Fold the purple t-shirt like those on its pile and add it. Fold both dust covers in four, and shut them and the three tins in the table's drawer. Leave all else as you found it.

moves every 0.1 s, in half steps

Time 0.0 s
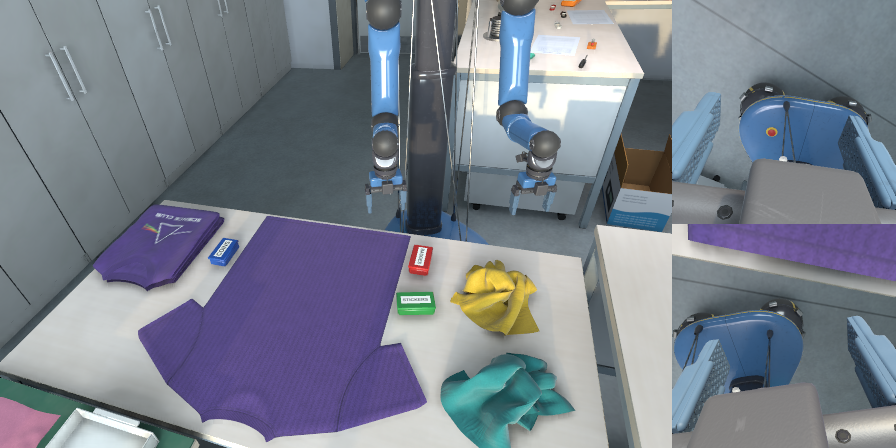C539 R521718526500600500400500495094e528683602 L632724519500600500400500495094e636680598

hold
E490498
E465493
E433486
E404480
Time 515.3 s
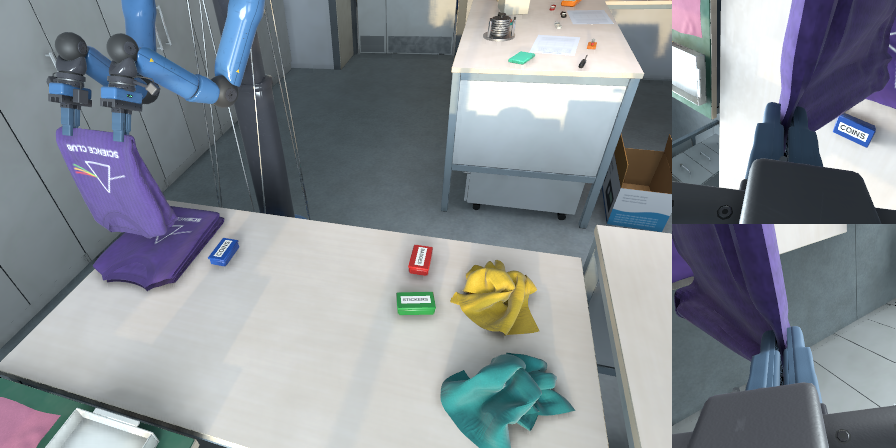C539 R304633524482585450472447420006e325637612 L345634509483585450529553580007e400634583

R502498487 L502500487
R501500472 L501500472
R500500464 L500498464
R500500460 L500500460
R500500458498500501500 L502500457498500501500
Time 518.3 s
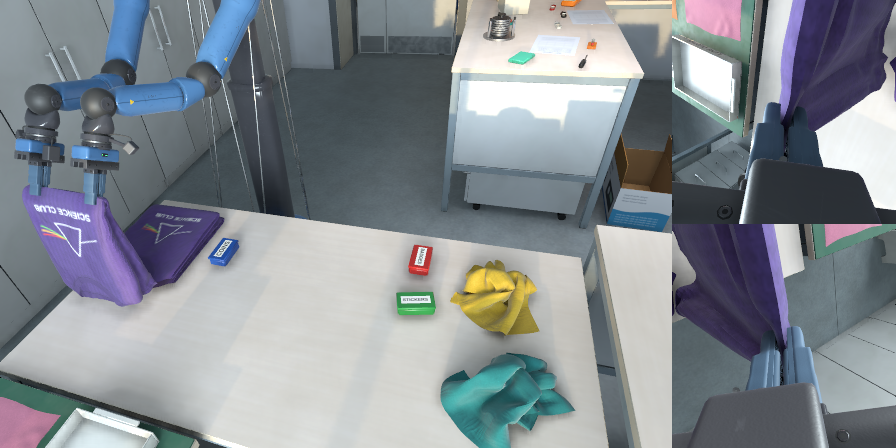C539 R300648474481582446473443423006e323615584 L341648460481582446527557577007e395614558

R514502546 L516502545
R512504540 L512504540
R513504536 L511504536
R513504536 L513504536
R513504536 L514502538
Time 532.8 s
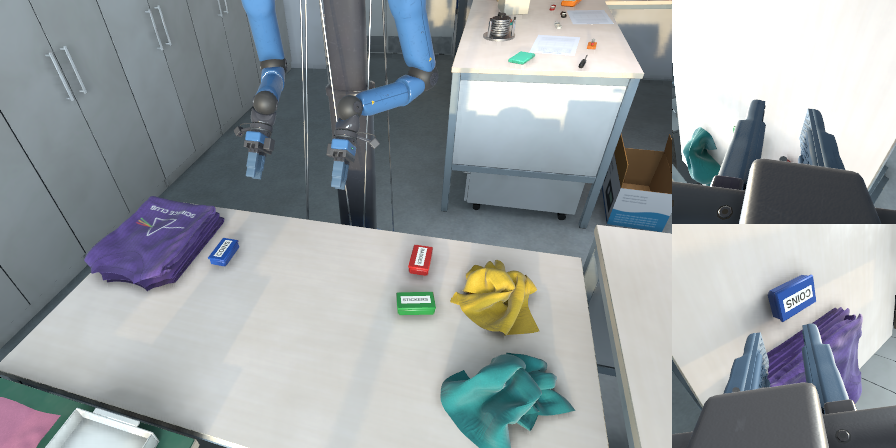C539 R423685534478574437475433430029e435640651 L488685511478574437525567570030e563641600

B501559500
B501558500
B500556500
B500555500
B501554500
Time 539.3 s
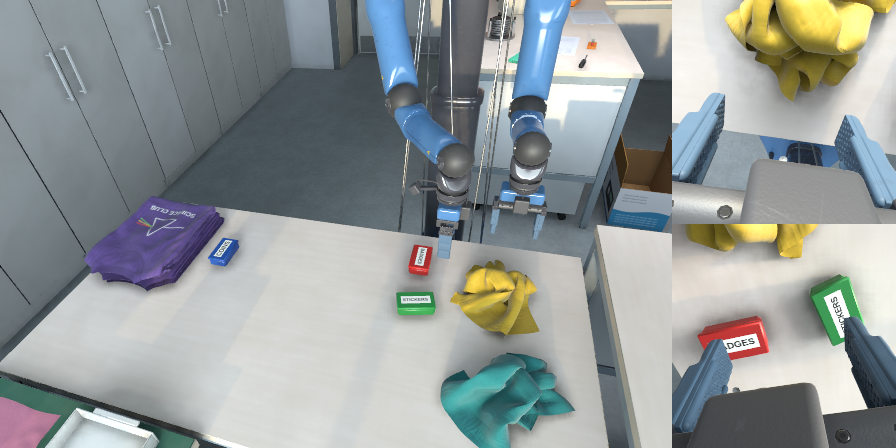C539 R551691451498600496467495406089e535632532 L595691457498600495406500533088e621647535

L500498500
L500498500500500500503
hold
L500500500
hold
hold
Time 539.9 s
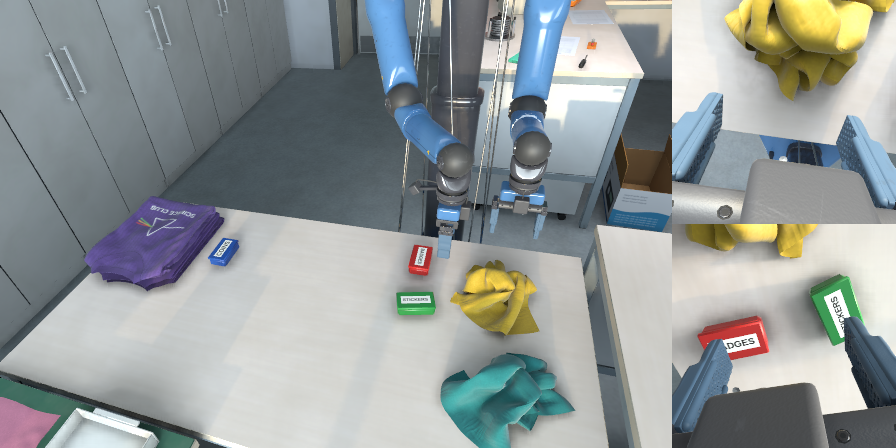C539 R551691451498600495467495406089e535632532 L595691457498600495406500533091e621647535

R500498500 L503496497499506498500
R501496497497500499497 L505494492497512499497
R501494497 L505494490497516499500
R499494498 L507492489497518499500
R501492497 L508490487497520499500
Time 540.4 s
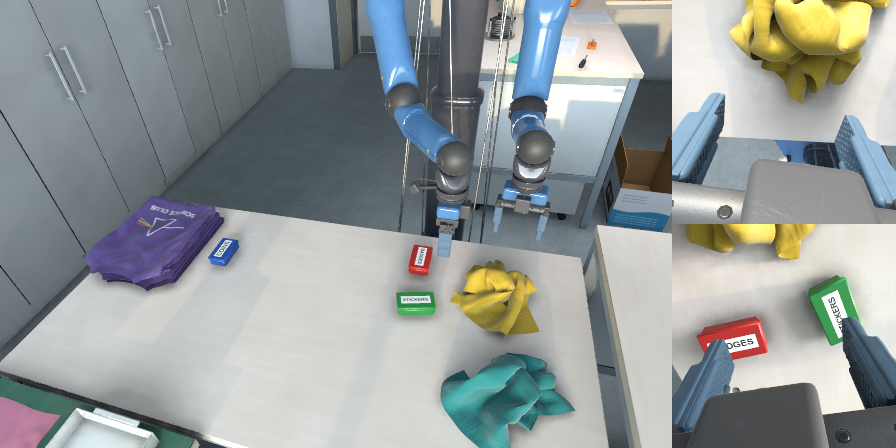C539 R551690451498600494467494406086e535632532 L596690455498600493411502545088e621647533

R501492497498500501500 L508490487497522497500
R501492497 L507490485497524497500
R501492497498500501495 L509488484497524497496
R501490497 L511486483497526497500
R501490497498500501500 L510486481497528497495
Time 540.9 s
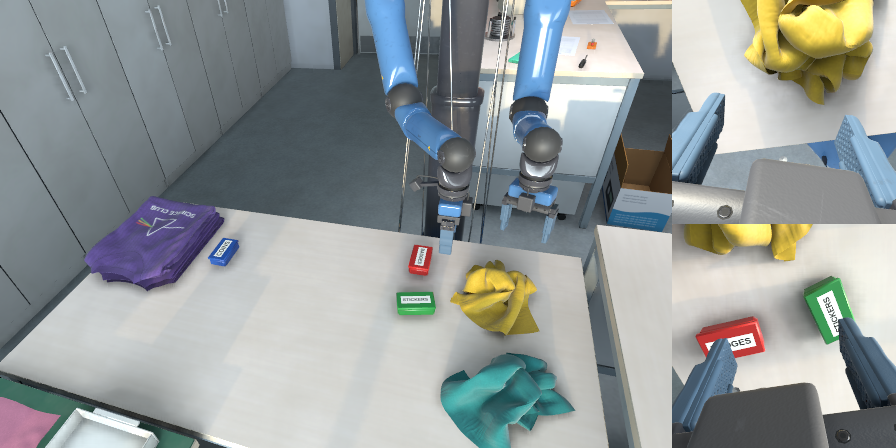C539 R552688450498600493467492406081e535632532 L599686450499600491424506565086e621646531

R501490497496500501500 L510488481497528497500
R501490497496500501496 L510488481497528497500
R501490496 L510486481497530497500
R501488496498500501500 L512484481497532497497
R501488496 L512486479497532497500
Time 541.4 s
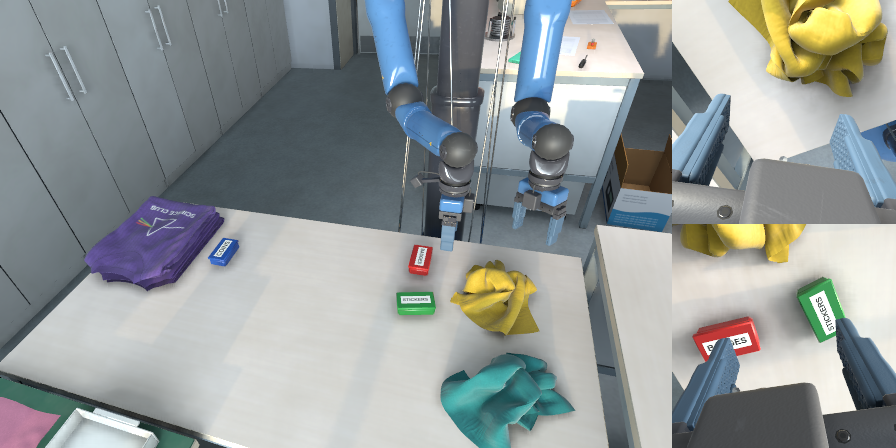C539 R552685449497599490468490406077e535632532 L602683445499599488447510584080e620646527

R501490497498500501495 L510486480495530498500
R501488496496500501500 L512484479495530498500
R501490497 L512484481497532497497
R501490497498500501500 L510486481497532497500
R502488495498502501496 L510486480497530497500
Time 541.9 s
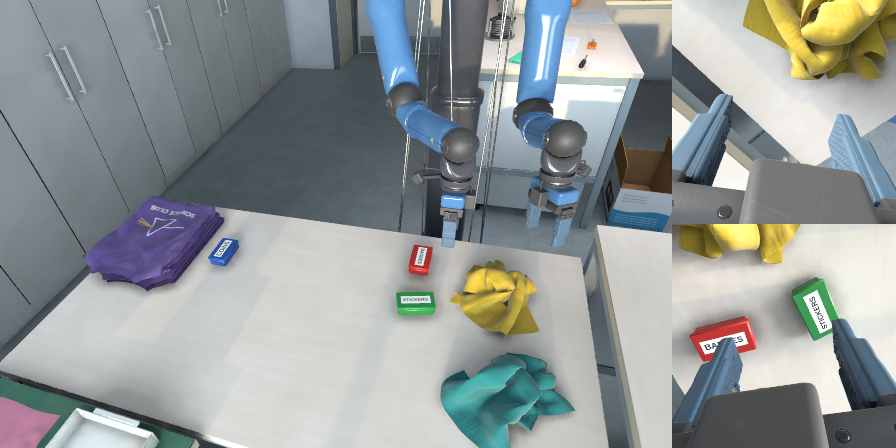C539 R552682447496599488467487406068e536632532 L605679439497599485475514596077e621645523

R502488495498500501500 L512486479495530498500
R501490497498500501500 L510486481495530498497
R501490497498500501500 L508486482497528497500
R501490497498500501496 L508486482497528497500
R501490497496500501500 L509488484497526497500
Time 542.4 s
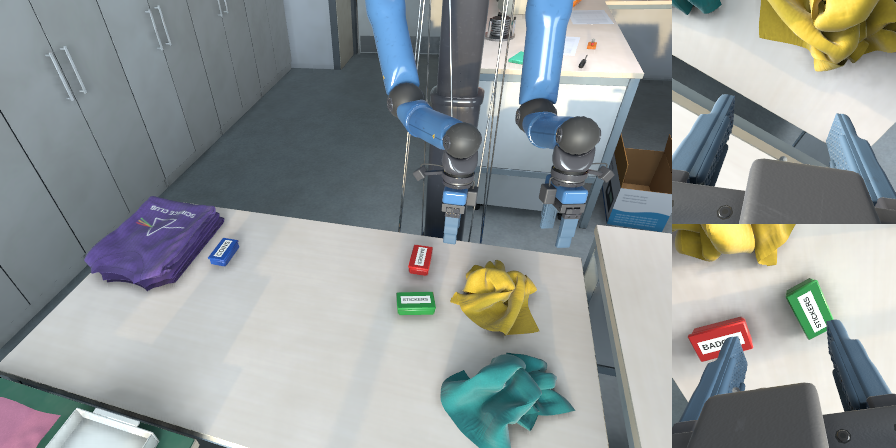C539 R553679446495599486467485407064e536631532 L607675433495598482503518598074e621644519

R501492497 L509488484497524497500
R501492497 L509488484497524497500
R501492497498500501497 L508490487497522497497
R499492498 L507492489497520499500
R499492498 L507490489497518499496
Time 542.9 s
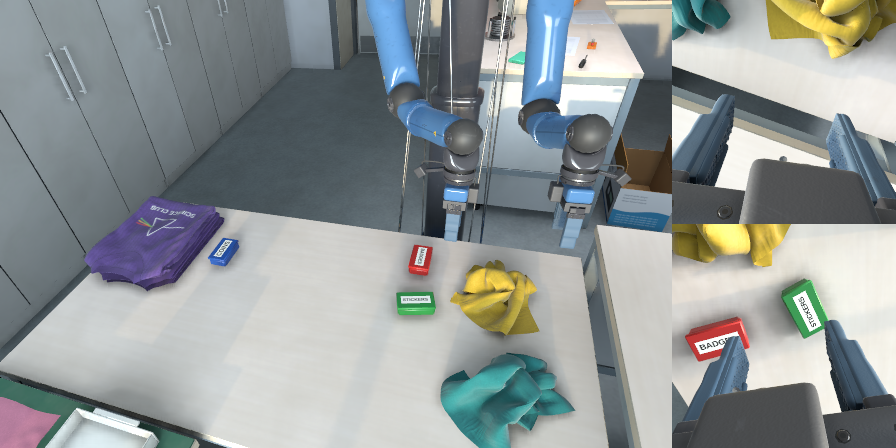C539 R553677446495599484467483407061e536631532 L610672429494598481524520595074e622643516

R501494497498500501500 L505490490497516499500
R502496499 L504494492497514499500
L502496495
L501498497500502500500
hold
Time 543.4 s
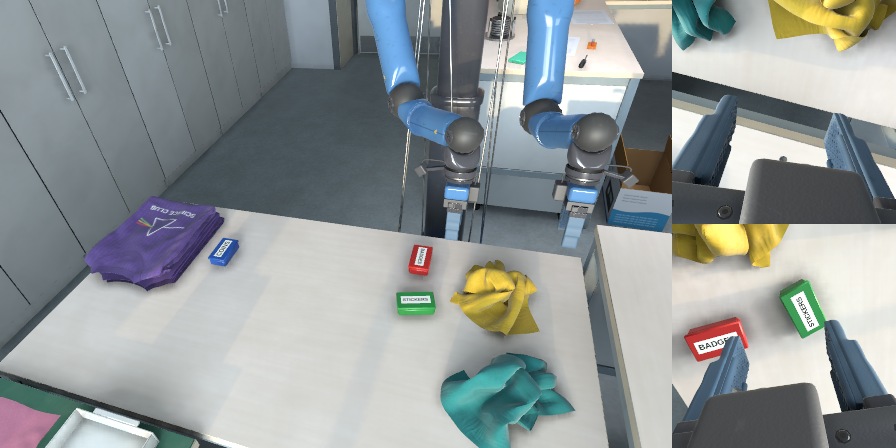C539 R553676445494598483467482407061e537631532 L610671428493598480532521592070e622642514

hold
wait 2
R500502500 L501502502
R500512500e500512500 L501512502e501514502
R500524500e500528500 L500526500e500528500
R500536500e500538500 L500538500e500538500
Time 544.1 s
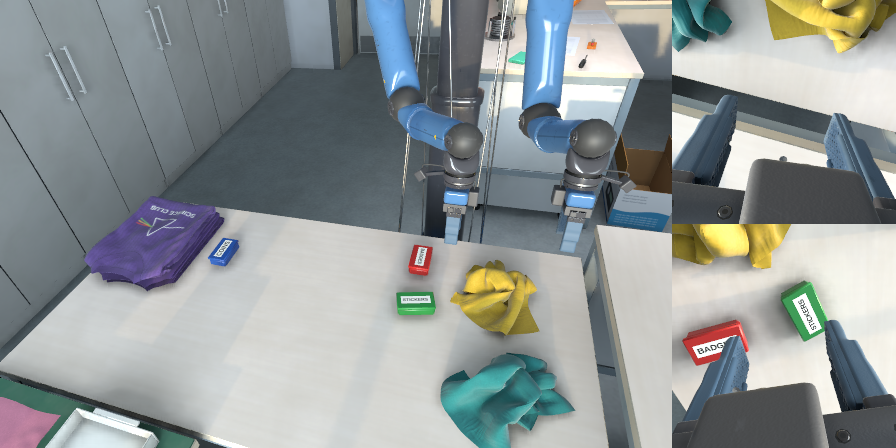C539 R553681445494598483467482407061e537634532 L610676428493598480532521592070e622645514

R500546500e500540500 L500546500e501542502
R500550500e499542503 L500550500e499542504
R500544500e500540500 L500542500e501540502
R500538500e500540500 L500536500e500540500
R500540500e500542500 L500540500e500540500
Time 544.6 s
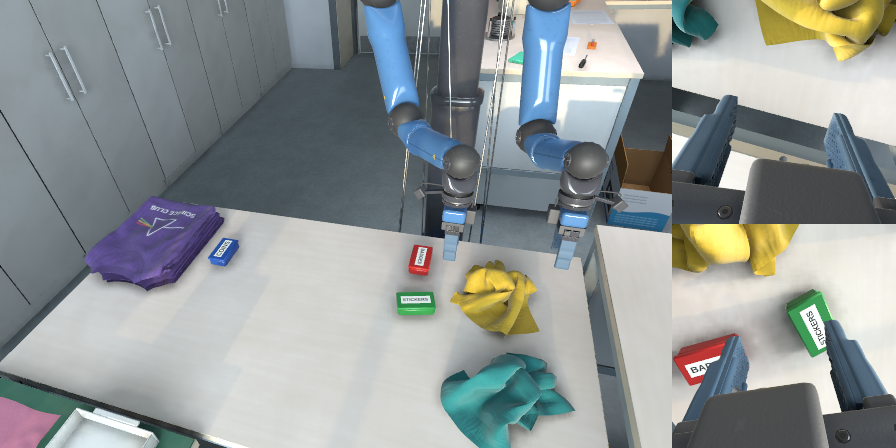C539 R553693445494598483467482407061e537646532 L610688428493598480532521592070e622656515

R500540500e500542500 L500542500e500542500
R500542500e500542500 L500542500e500542500
R500538500e500542500 L500538500e500542500
R499540503e500542500 L500540500e500542500
R501540502e500542500 L500540500e500540500
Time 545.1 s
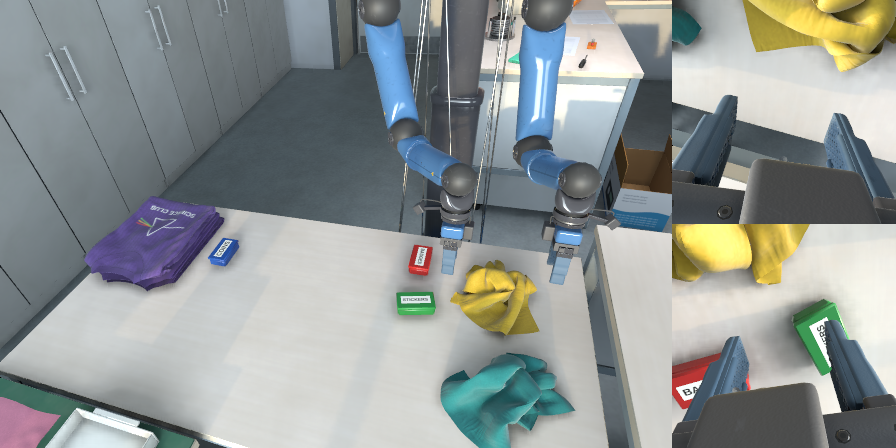C539 R553705445494598483467483407061e537657532 L610700428493598480532521592070e622668515

R500538500e500540500 L499538503e500540500
R500532500e499540498 L501532502e499540498
R500522500e499534498 L500522500e499534496
hold
hold
